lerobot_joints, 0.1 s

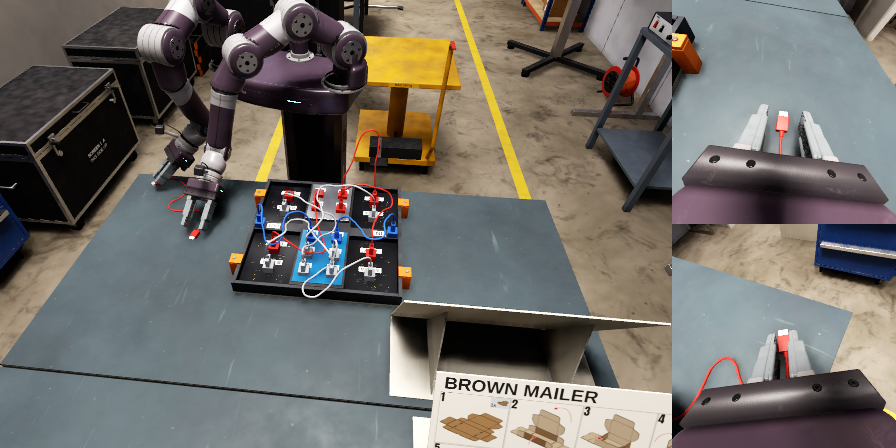R joints 0 48 50 106 31 -71 -162, 380 -300 40, 59 -49 -64, -65 -76 -1, 17. L joints -46 57 46 60 -119 46 -17, 517 -83 37, 83 5 -56, 6 -100 0, 44. Torso joints 774. Base. Camera 1169 572 837, -68 -25 -69, -35 94 0
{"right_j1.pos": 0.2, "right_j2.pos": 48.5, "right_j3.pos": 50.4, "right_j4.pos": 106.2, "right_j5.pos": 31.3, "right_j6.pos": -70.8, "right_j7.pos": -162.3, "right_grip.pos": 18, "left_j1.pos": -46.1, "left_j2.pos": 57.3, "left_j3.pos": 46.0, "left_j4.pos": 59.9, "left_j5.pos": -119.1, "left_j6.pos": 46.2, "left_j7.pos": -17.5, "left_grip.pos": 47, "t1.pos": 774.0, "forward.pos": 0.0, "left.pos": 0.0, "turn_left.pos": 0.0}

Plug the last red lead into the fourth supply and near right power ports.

{"right_j1.pos": 0.2, "right_j2.pos": 48.5, "right_j3.pos": 50.5, "right_j4.pos": 106.2, "right_j5.pos": 31.3, "right_j6.pos": -70.8, "right_j7.pos": -162.3, "right_grip.pos": 0, "left_j1.pos": -46.1, "left_j2.pos": 58.3, "left_j3.pos": 45.9, "left_j4.pos": 59.2, "left_j5.pos": -119.3, "left_j6.pos": 46.3, "left_j7.pos": -17.3, "left_grip.pos": 47, "t1.pos": 774.0, "forward.pos": 0.1, "left.pos": 0.0, "turn_left.pos": 0.0}
